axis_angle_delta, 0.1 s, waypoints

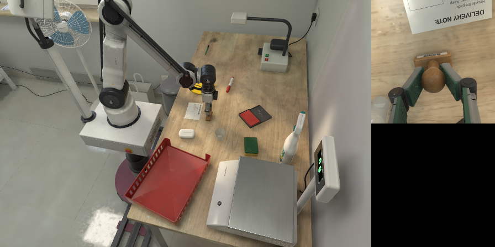R 131 -466 57, 0 0 -100, 100 1 0, 23. Base. Camera -770 -666 1077, 60 23 -77, 26 -96 -8

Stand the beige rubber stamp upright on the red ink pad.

position: 0.6 -4.7 4.2; rotation: 0.00 0.00 1.00 11.7; gripper: 0.0
base: 0.0 0.0 0.0
